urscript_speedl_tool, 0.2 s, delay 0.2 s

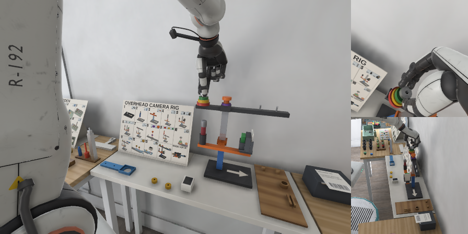R 121 100 663, 0 100 1, 37 -1 93, 19, tips 13 44 176, 41 80 179, 16 89 177, -14 59 88, -31 57 80. Camera 481, 0 31 95, 100 -1 0

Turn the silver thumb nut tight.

speedl(in_tool([0.000, 0.000, 0.000, 0.00, 0.00, 0.00]), a=5)
rq_move(244)
set_thumb([0.018, 0.003, -0.006])
set_index([-0.015, 0.011, -0.002])
set_middle([-0.018, -0.012, -0.001])
set_ring([0.000, 0.000, 0.000])
set_little([0.000, 0.000, 0.000])
